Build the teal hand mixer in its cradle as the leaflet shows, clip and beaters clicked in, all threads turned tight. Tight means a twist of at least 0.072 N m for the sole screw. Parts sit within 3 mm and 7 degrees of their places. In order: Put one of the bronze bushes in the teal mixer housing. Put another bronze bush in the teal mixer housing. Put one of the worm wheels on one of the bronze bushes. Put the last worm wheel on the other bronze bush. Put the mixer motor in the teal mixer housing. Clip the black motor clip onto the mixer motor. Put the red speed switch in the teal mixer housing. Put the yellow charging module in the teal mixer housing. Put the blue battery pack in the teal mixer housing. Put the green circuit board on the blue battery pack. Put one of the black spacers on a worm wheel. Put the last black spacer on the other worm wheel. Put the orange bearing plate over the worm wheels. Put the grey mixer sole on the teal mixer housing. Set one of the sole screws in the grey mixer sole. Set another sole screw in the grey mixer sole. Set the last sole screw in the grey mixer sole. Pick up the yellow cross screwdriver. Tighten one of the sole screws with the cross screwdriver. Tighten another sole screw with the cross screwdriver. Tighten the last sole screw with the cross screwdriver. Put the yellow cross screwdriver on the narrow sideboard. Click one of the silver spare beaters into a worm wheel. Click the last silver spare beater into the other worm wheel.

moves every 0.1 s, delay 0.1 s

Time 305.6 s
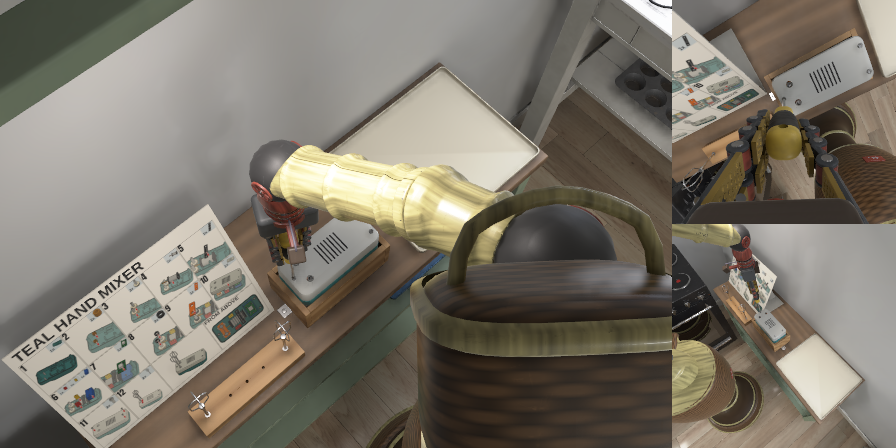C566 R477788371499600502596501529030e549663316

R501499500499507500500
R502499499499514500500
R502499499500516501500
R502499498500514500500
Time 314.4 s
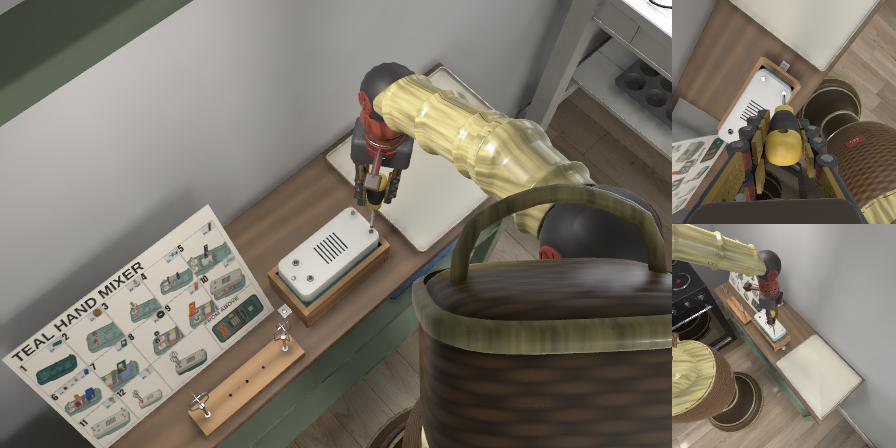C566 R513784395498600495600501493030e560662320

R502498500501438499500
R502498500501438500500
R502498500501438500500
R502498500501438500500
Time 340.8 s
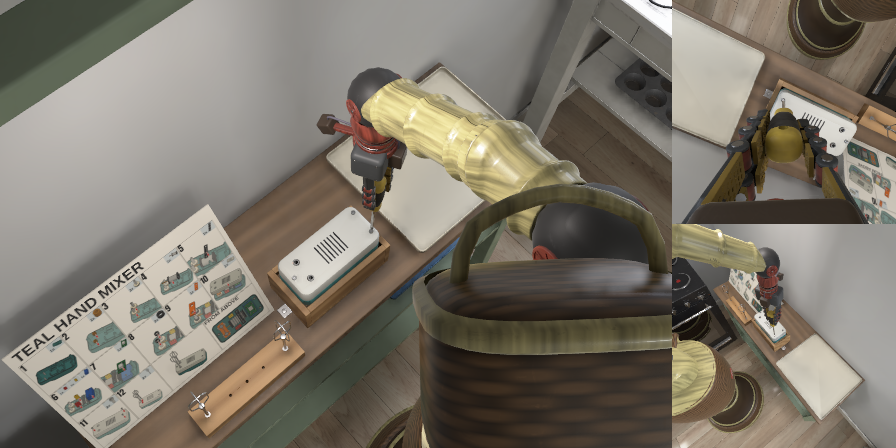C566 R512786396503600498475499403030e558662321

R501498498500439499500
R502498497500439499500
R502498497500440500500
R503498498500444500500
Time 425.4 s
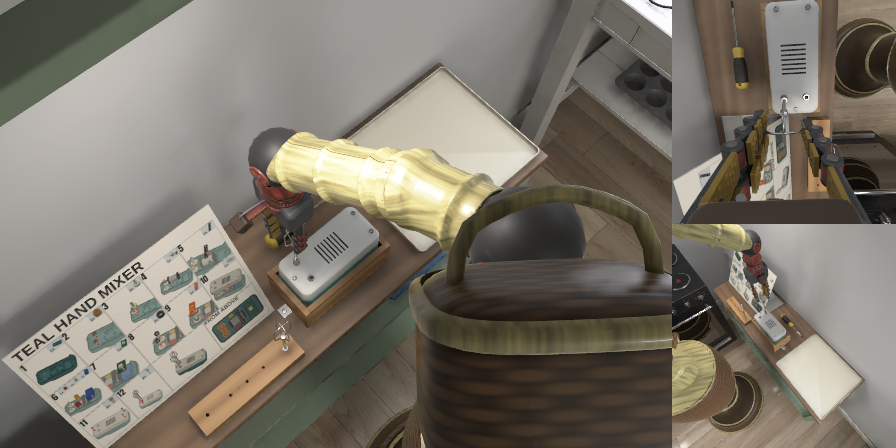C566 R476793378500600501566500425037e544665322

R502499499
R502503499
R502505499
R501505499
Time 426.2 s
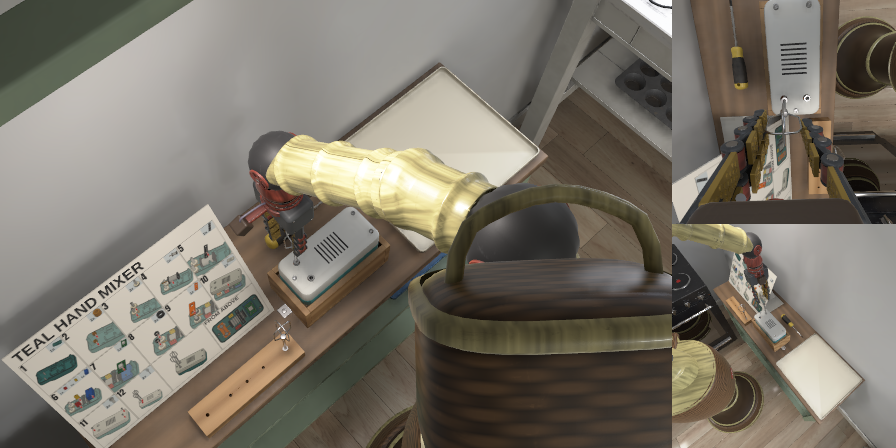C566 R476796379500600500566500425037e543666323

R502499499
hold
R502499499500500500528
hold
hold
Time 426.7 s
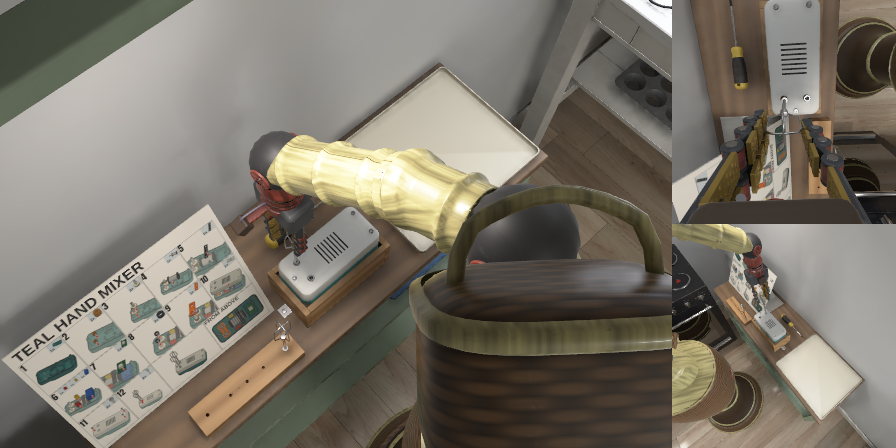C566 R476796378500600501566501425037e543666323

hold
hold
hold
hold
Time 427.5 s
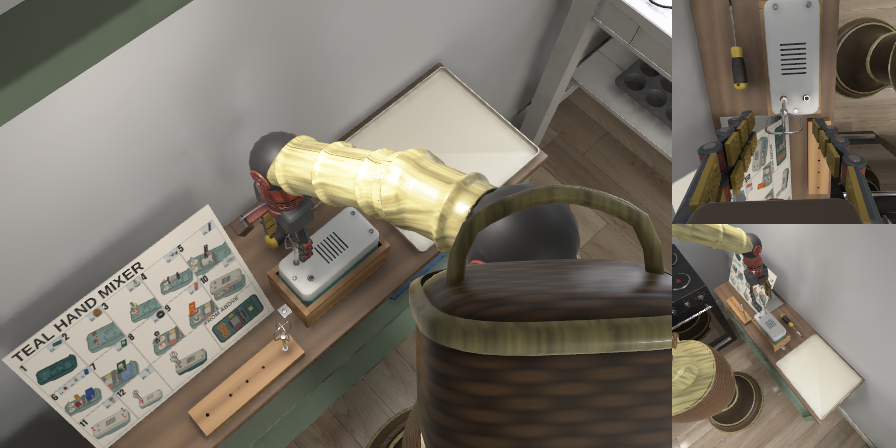C566 R476796378500600500566500425066e543666323

R502470499
R502467497500499500500
R500473488500493500500
R499484477499485500500
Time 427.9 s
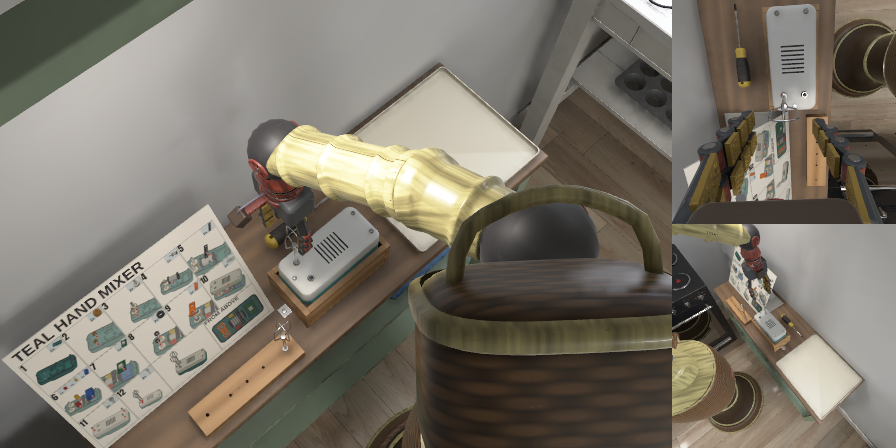C566 R476786378500600501566501425066e547664319

R498494466500474499500
R497500462500465499500
R497506461500460500500
R498509465500459500500
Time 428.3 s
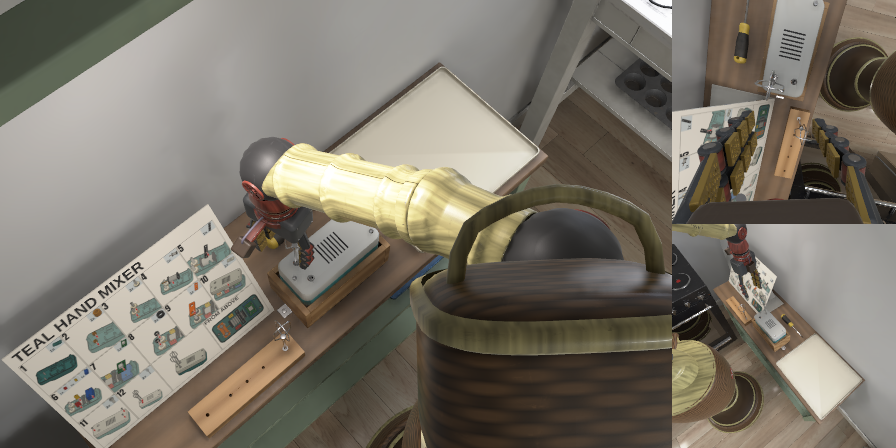C566 R475783366500600501588500452066e551662313

R499513468500459500500
R499517471499459500500
R499522473499459500500
R499526476500459500500
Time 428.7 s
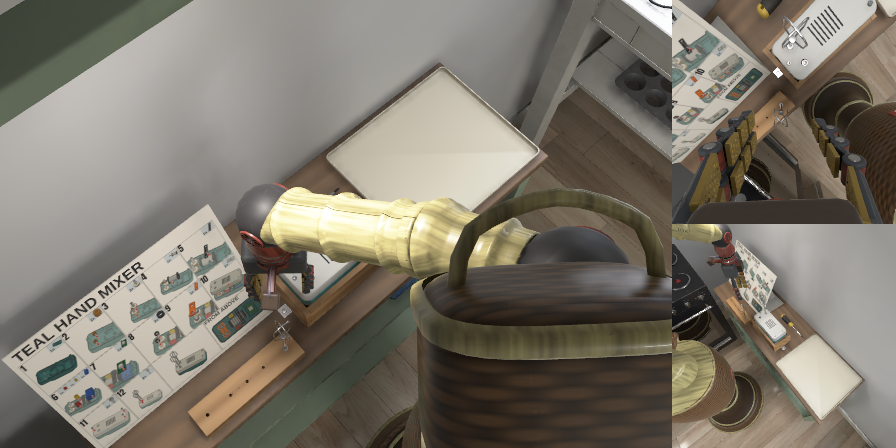C566 R474788353500600501600500509066e551662310

R499533480500462500500
R500536485500466500500
R501532491500478500500
R501522497500490501500
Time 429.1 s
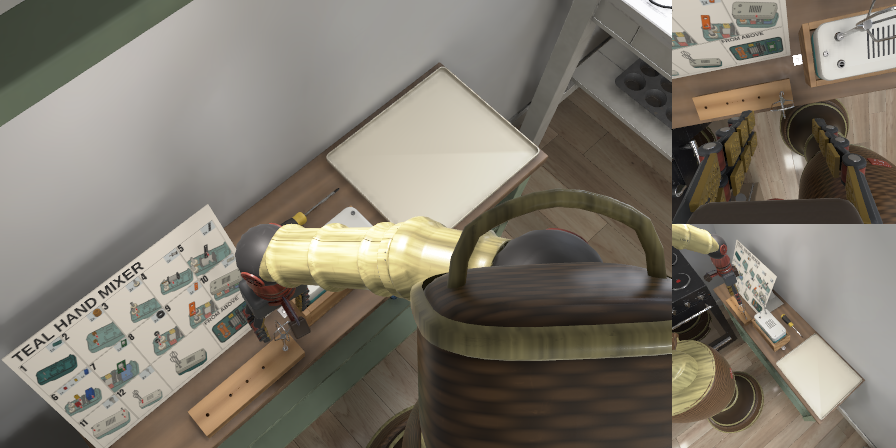C566 R473800345500600500584499555066e546664310

R502510499
hold
hold
R501498499
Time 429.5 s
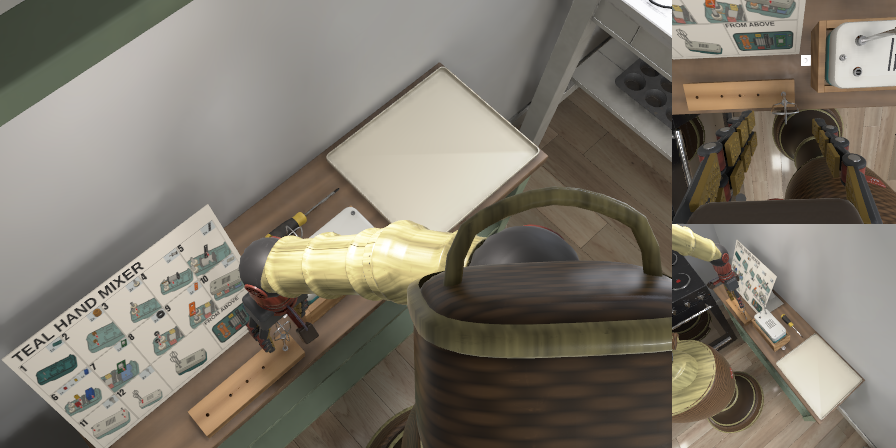C566 R473808344500600500575500567066e543666312

hold
R500499500
R500498500
hold
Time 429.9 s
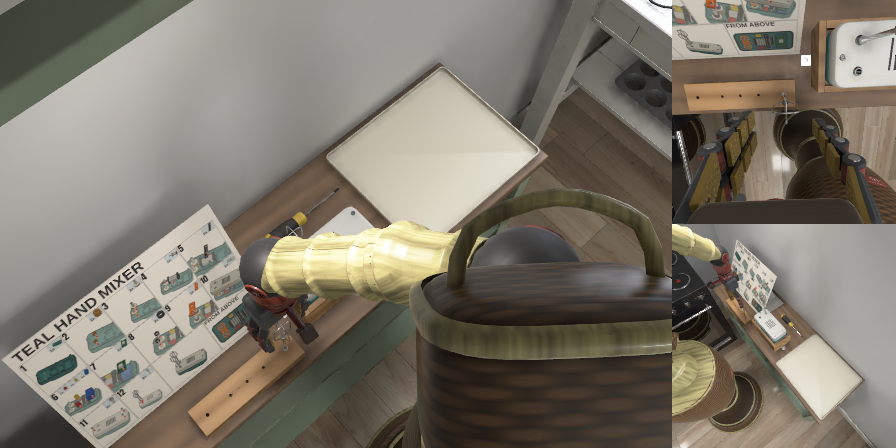C566 R473808343500600500575500566066e543666312

hold
hold
R501505499
R500512499
R501519499
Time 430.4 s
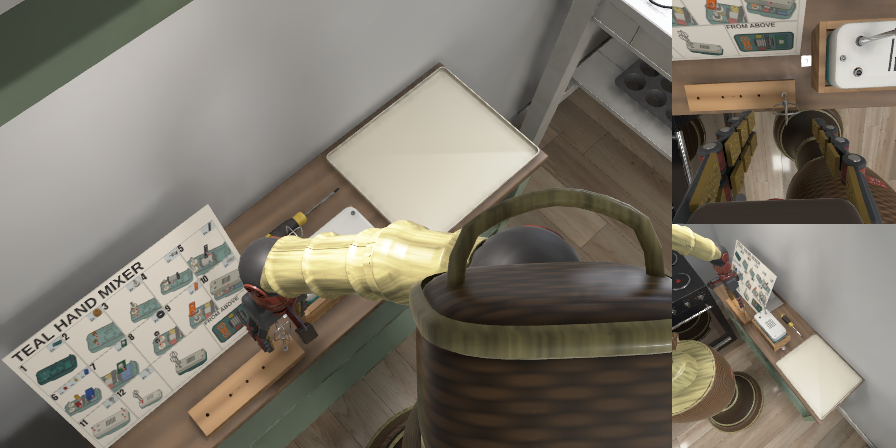C566 R473808344500600500575500566066e542666312

R500521500500500500500
R501521499
R501519499
R502515499
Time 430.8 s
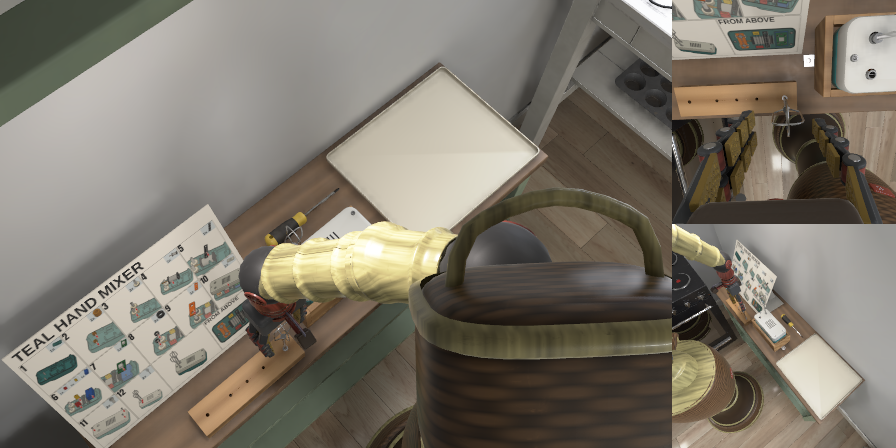C566 R472818344500600500575500566066e536670315

R502511499
R501504499
hold
hold
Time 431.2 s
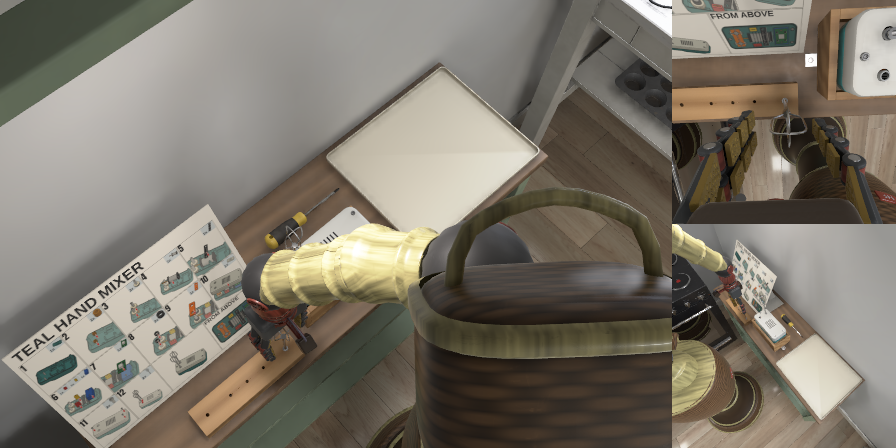C566 R472823343500600500575500566066e533672316

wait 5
R502498499
hold
hold
R502499500
R502499500500500500460
hold
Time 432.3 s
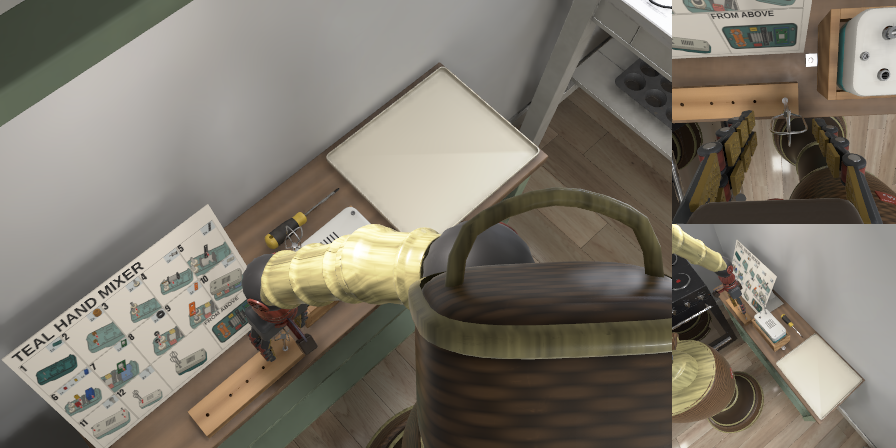C566 R472823343500600500575500566066e533672316

R502498500
hold
hold
hold
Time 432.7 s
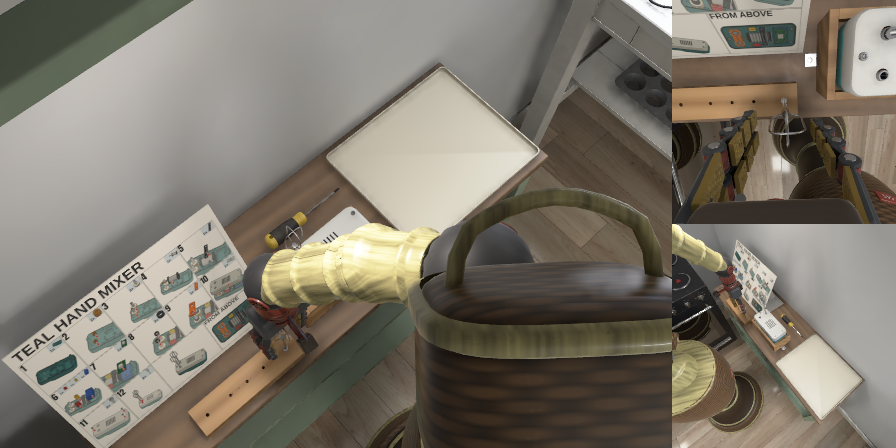C566 R473823344500600500575500566057e533672316

hold
hold
hold
hold
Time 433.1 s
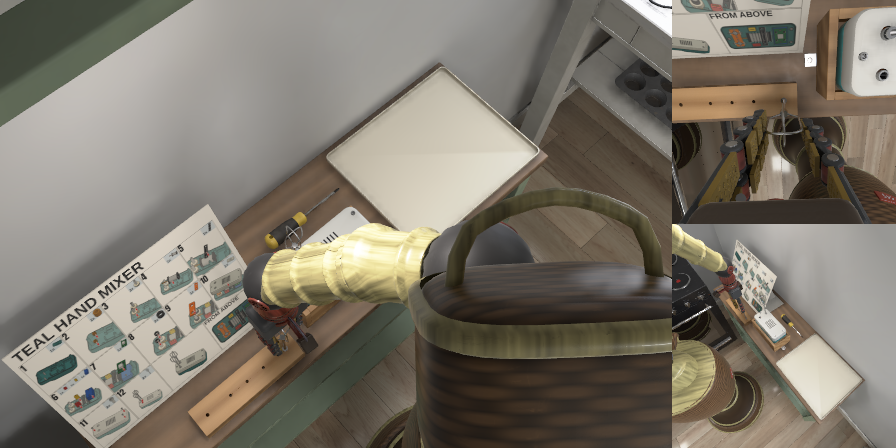C566 R473823344500600500575500566038e533672316

hold
hold
R502495499
R502488499
R501483500
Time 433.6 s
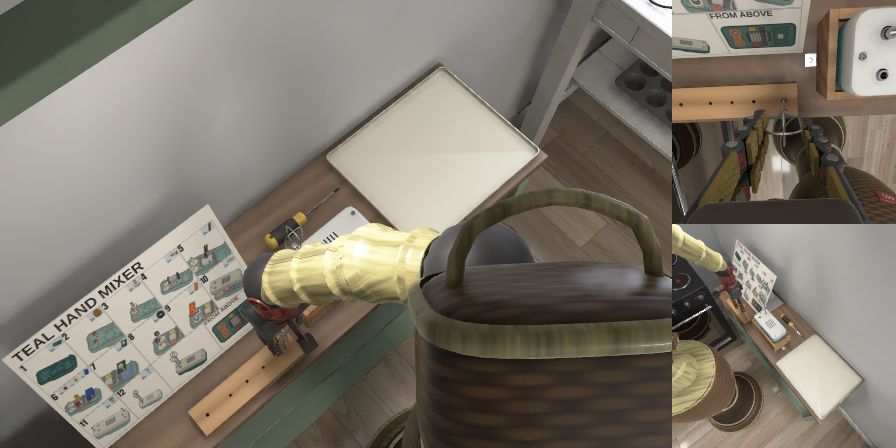C566 R473823344500600500575500566037e533672316

R501482500
R501482500
R501480500
R502472501
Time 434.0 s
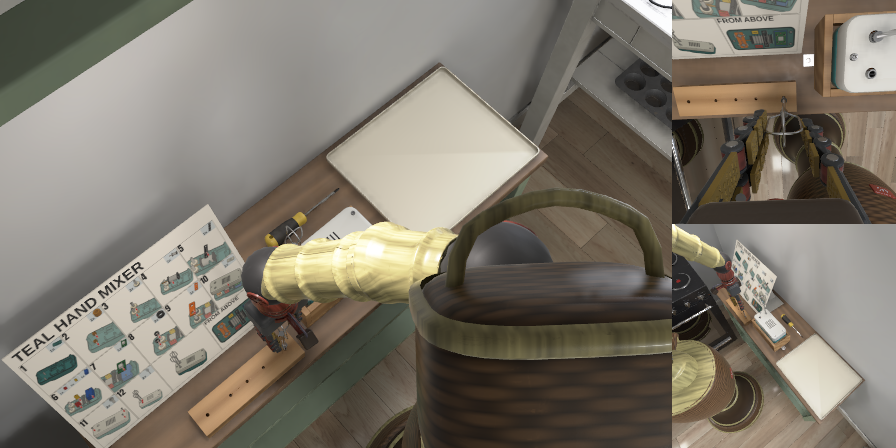C566 R473816344500600500575500566037e537669314

R504462503
R507453509
R510451515
R513453523
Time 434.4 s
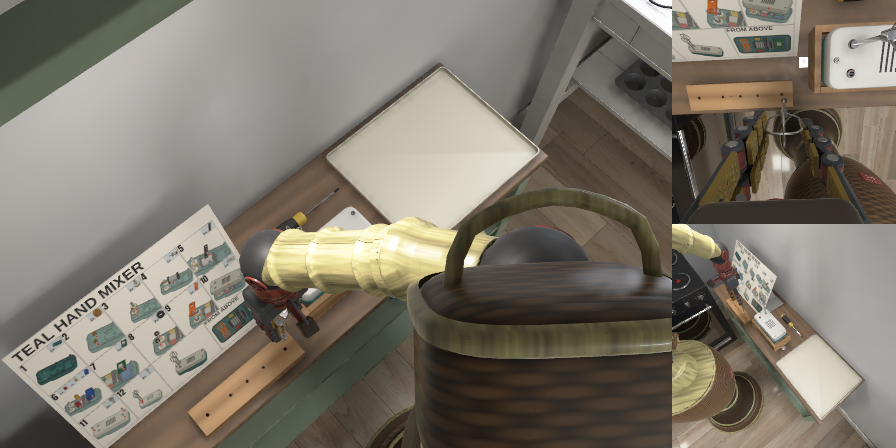C566 R474802346500600500575500566037e546664311

R516459530
R518467536501499500500
R521476540
R520486538
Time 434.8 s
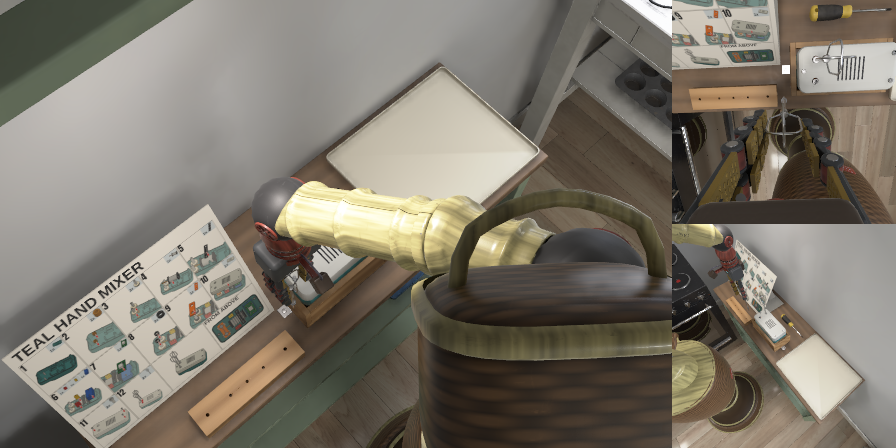C566 R478787355499600500575501567037e555661309

R517497531
R512506519
R506512508
R502510501
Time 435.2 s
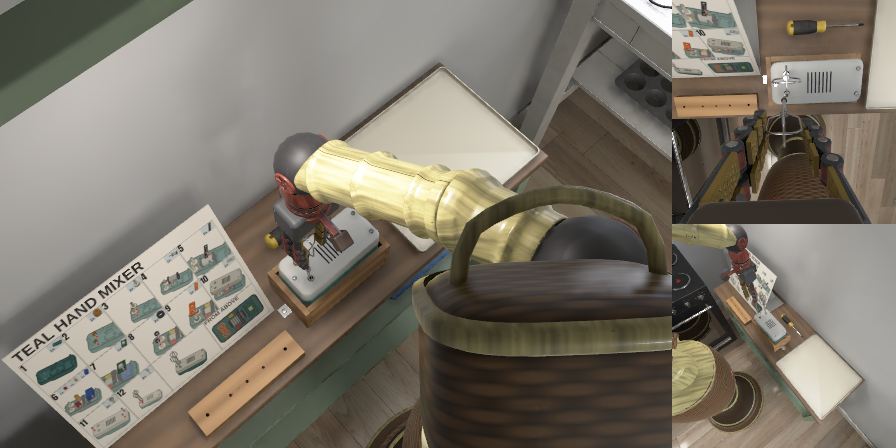C566 R485784370499600500574501567037e556661312

R502505499
hold
hold
hold
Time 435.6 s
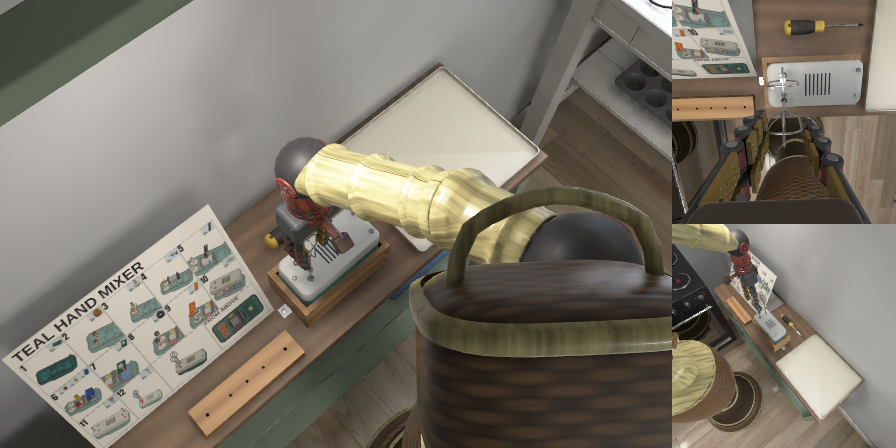C566 R485787371499600501574500567037e555661313

R501500499500501500500
R501502499
R501503499500501500500
R501504499
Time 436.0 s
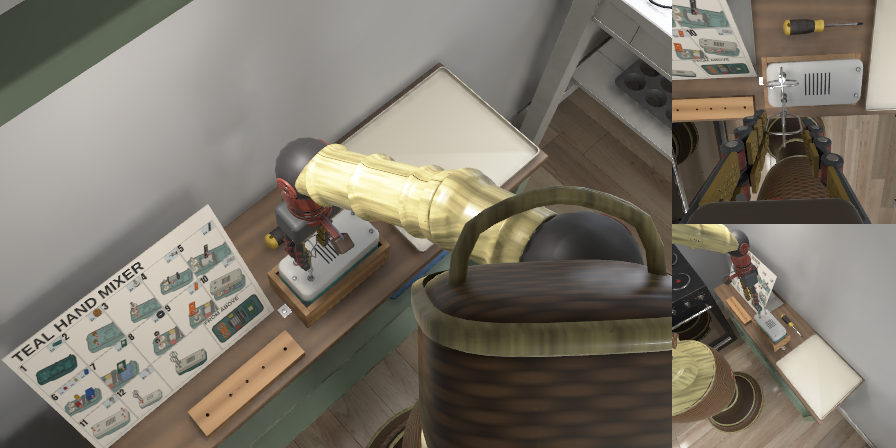C566 R485787371499600501575500567037e554661313

R501504499
R502504499
R502504499
R502504499
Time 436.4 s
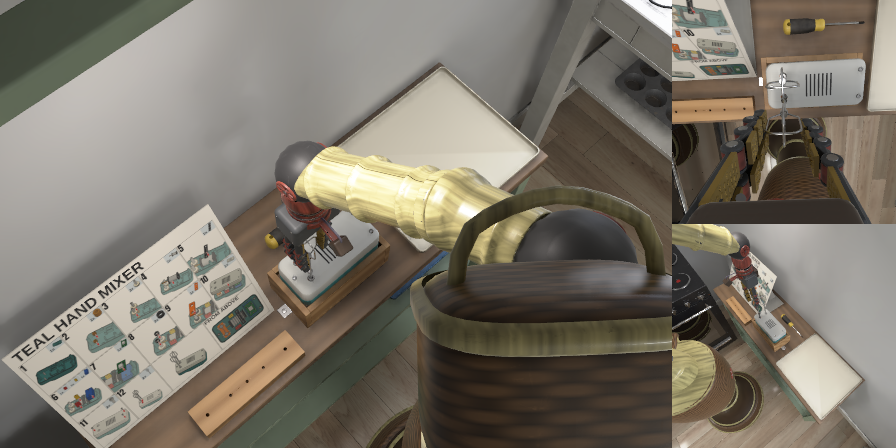C566 R485790371499600500575500566037e553662314

R501504499
R501504499
R502504499
R502504499
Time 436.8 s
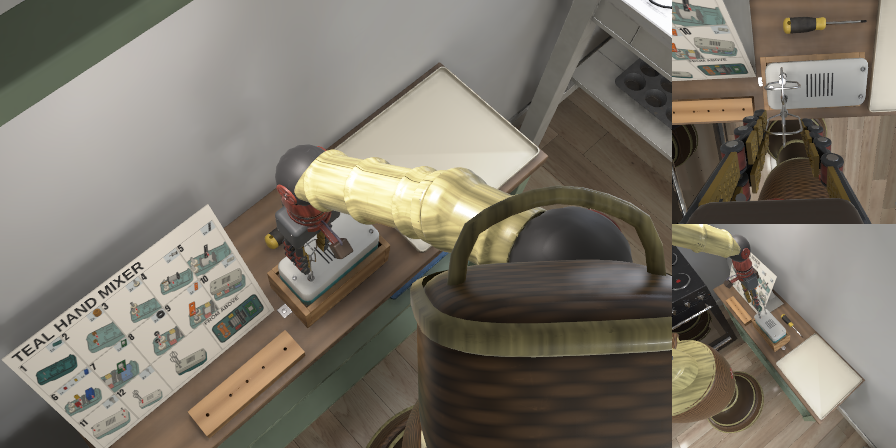C566 R485792371499600500575500566037e552662315

R502504499
R502505499
R502506500
R502506499
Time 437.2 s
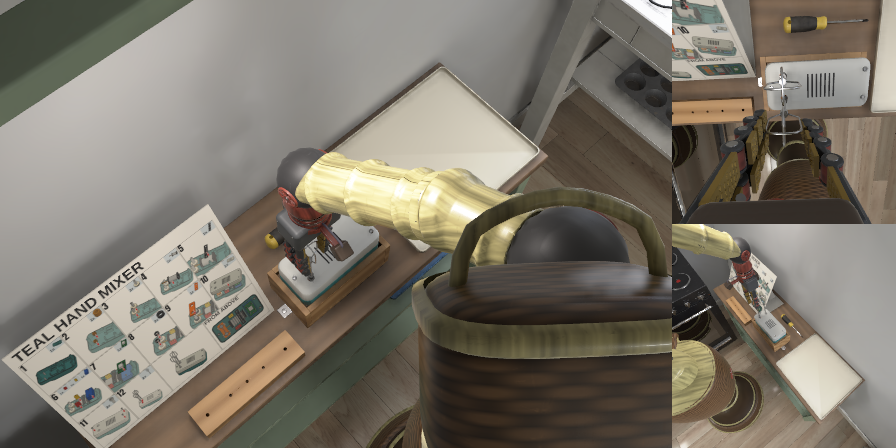C566 R485794370499600500575500566037e552663315

R502506499
R503508498
R504509498
R504510498
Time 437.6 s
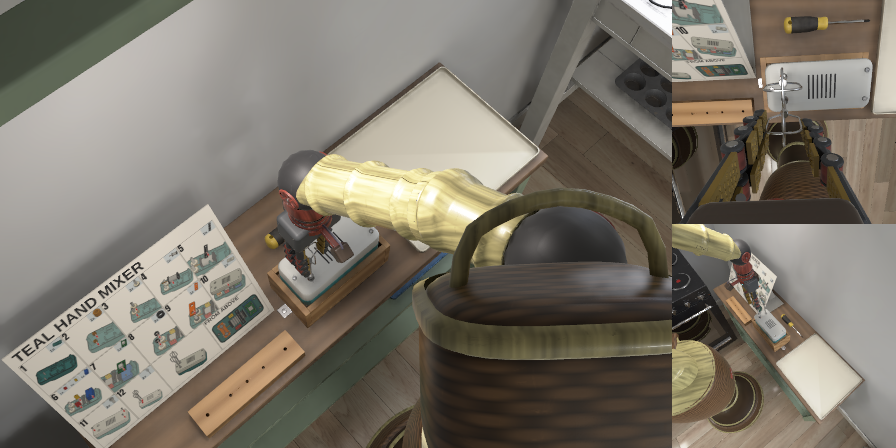C566 R485795370498600501575501566038e551663316

R503510499
hold
hold
hold
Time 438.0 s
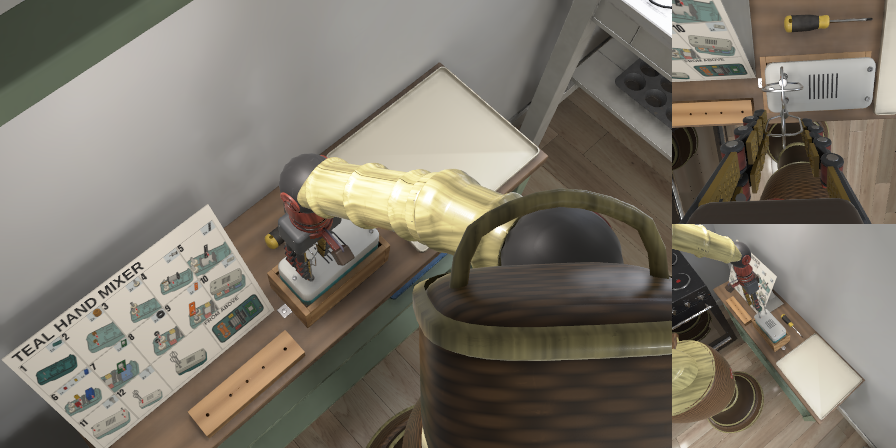C566 R485797370498600500575501566037e550664317

R504498498
R503493499
R502490500
R502490500
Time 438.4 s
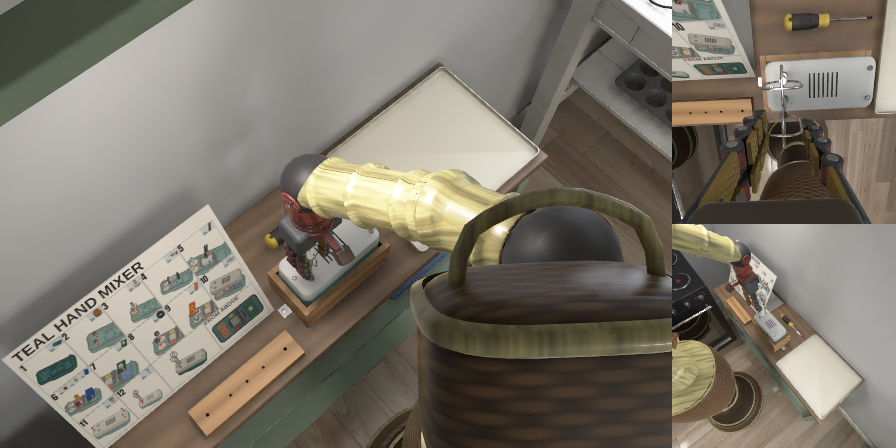C566 R486797370499600500575501566037e551663316

R503492499
hold
R502496500
R501496500
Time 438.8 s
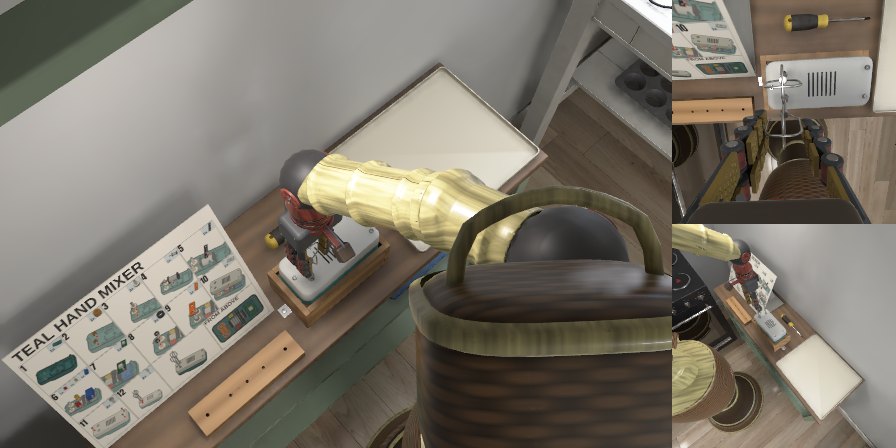C566 R486795370499600500575501566037e552663315

hold
hold
R502500499
R502503499
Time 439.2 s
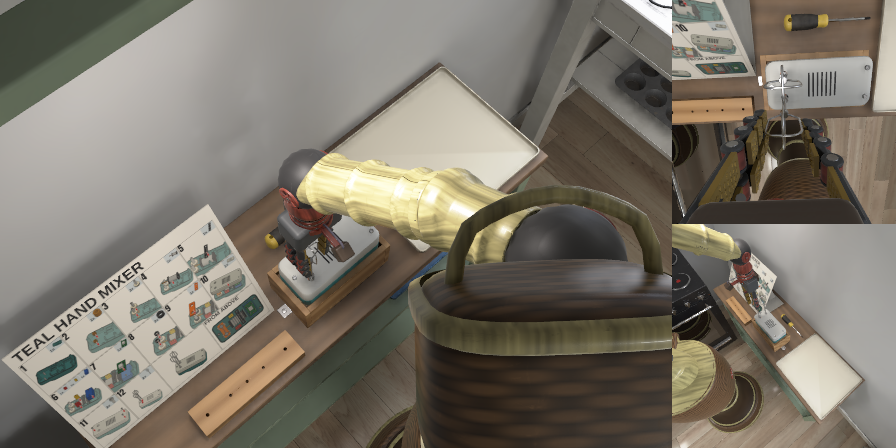C566 R486795370499600500575501566037e552663315

R502505500
R502505500
R502503500
R502501499
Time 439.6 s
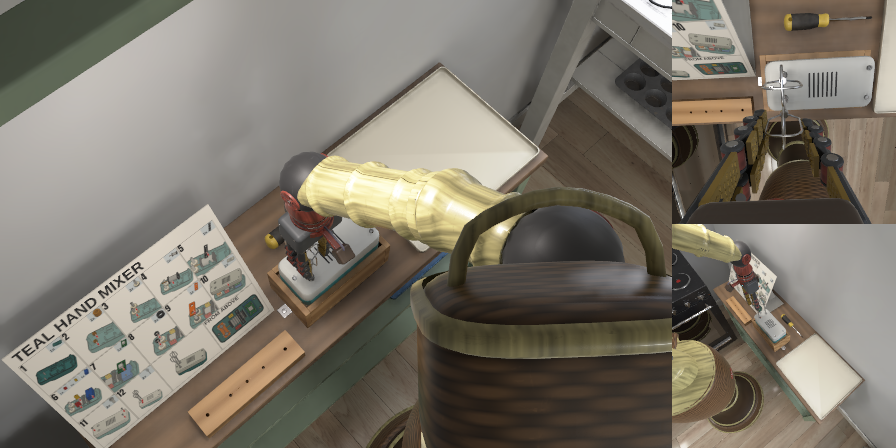C566 R486797370499600500575501566037e551663316

hold
hold
R502499500501500499514
hold
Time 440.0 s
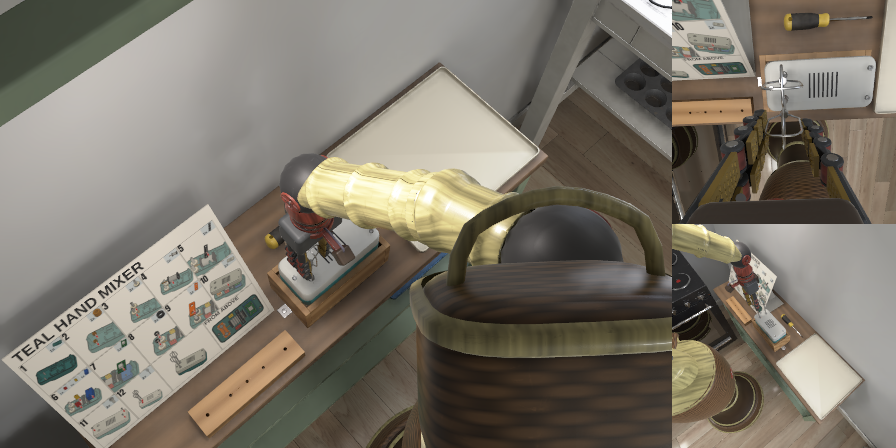C566 R486797370499600500575501566037e551663316

hold
hold
hold
hold
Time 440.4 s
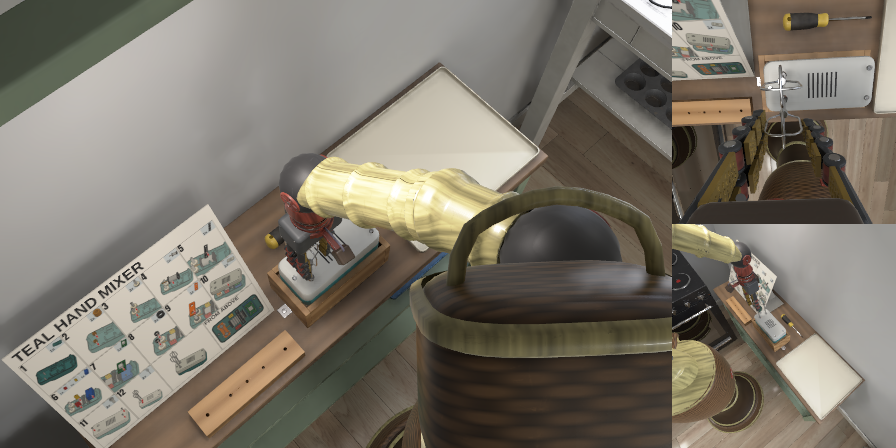C566 R486797370499600500575500566043e550664316

hold
hold
R501494499
R501485499
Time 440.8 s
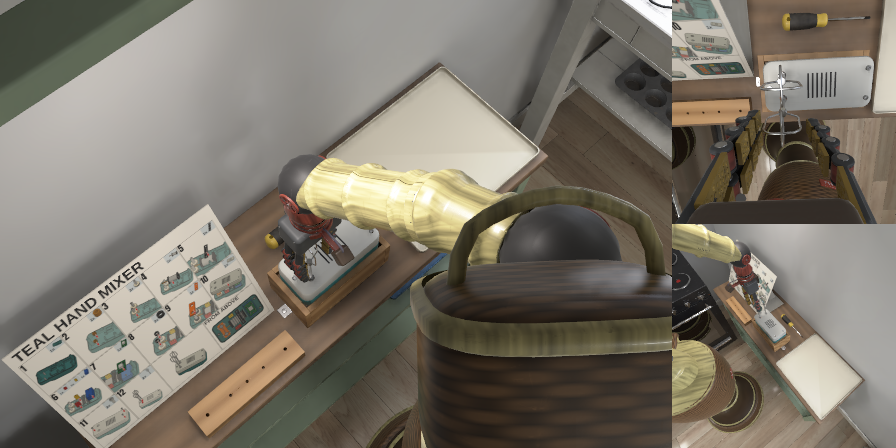C566 R486797370500600501575500566052e550664316

R501472499
R502459498
R507454494
R515457487
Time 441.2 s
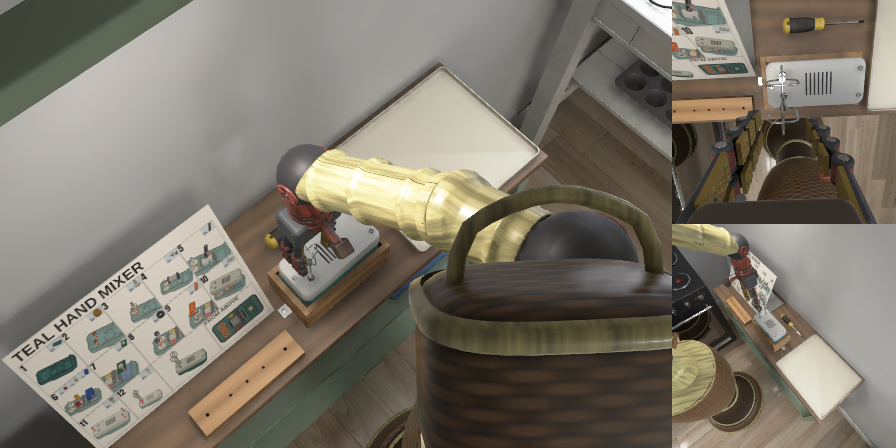C566 R486788370500600501575500566052e555661313

R523464480
R527467475
R526474476499500500500
R520481482
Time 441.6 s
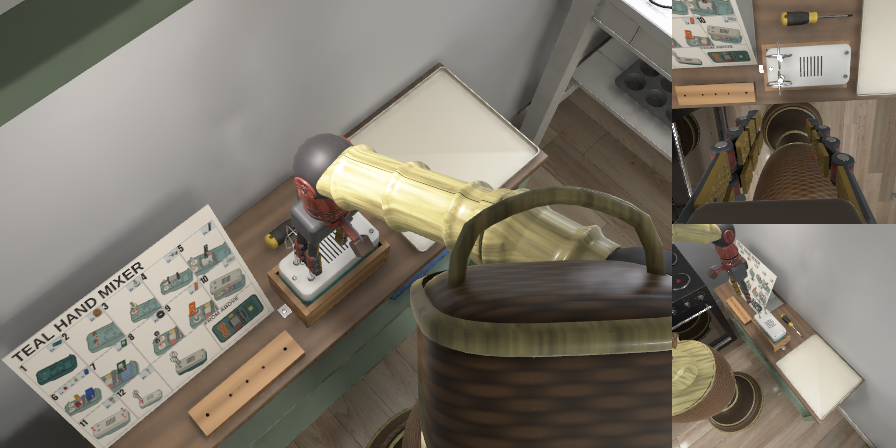C566 R492774365499600501575500566052e568658302

R512489490
R505495496
hold
hold
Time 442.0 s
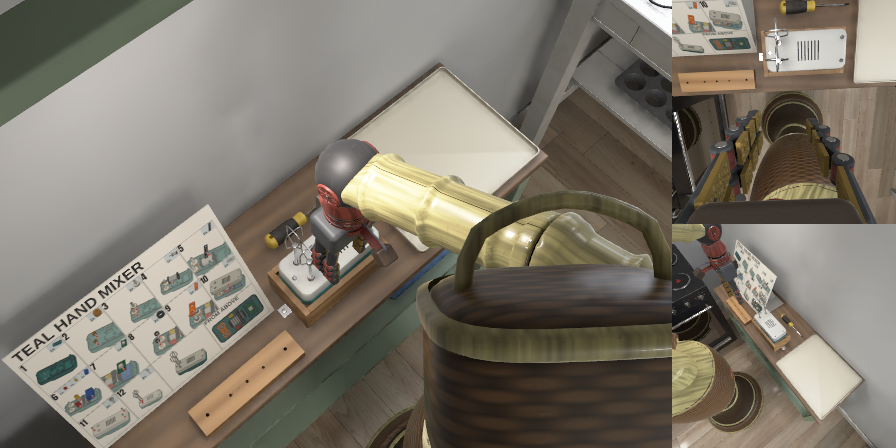C566 R499767359499600501575500566052e574657296

hold
hold
hold
R503499498
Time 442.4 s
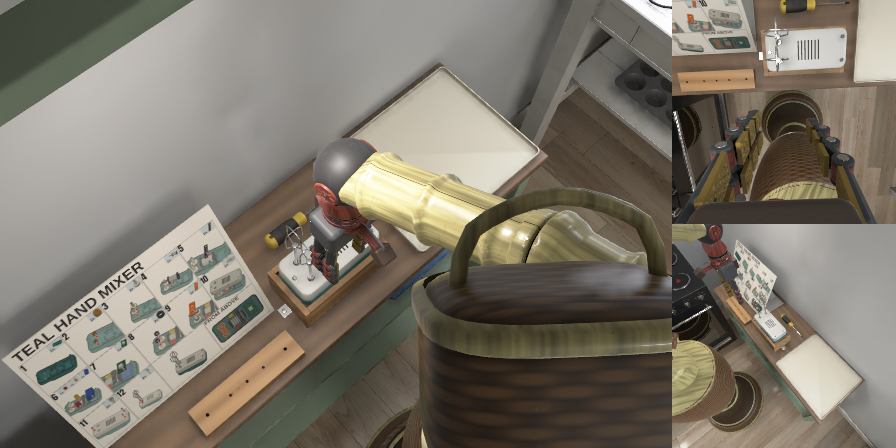C566 R499767359499600500575500566052e574657296

hold
hold
hold
hold
